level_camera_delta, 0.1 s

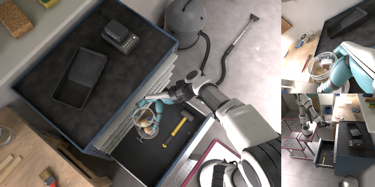R 6 844 178, -41 43 -80, -77 31 56, 80, tips 14 0 125, 20 97 127, 4 92 125, -12 94 121. Camera 1673, -1 95 32, 100 1 0

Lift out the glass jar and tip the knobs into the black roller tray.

R479501504493510493485t503536498i499486502m501489499r500500500
